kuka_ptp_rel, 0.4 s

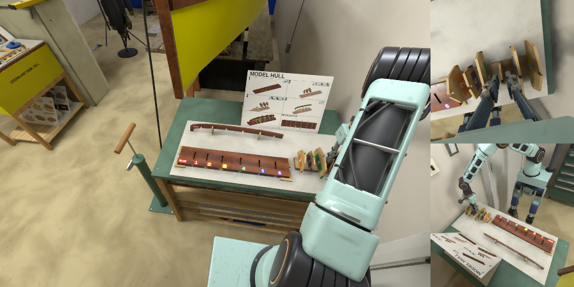R joints 21 55 -16 82 18 46 -43, 525 -298 94, -1 0 -100, 1 -100 0, 18. Torso joints 423. Base. Head 9 52. Camera -5 146 772, 61 10 -78, 15 -99 0

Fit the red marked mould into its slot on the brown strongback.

PTP_REL {A1 0.06, A2 0.15, A3 0.03, A4 -0.08, A5 -0.03, A6 -0.01, A7 -0.04}
GRIP(0.4)
